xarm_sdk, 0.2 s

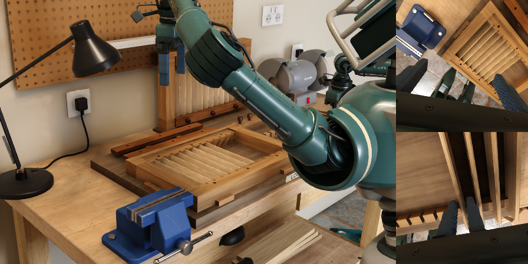R 362 -373 77, 0 0 -100, 0 -100 0, 17. L 420 318 347, 0 0 -100, 50 -87 0, 110. Base. Camera -411 1038 621, 67 -65 -36, -69 -72 2
right.set_servo_cartesian([362.0, -372.5, 77.4, -179.9, 0.1, 0.3])
right.set_gripper_position(130)
left.set_servo_cartesian([420.3, 317.6, 346.8, -179.9, -0.2, 29.9])
left.set_gripper_position(850)
base.move(0.0, 0.0, 0.0)

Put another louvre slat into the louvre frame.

right.set_servo_cartesian([362.0, -372.6, 77.5, -180.0, 0.1, 0.3])
right.set_gripper_position(6)
base.move(0.0, -0.2, 0.0)
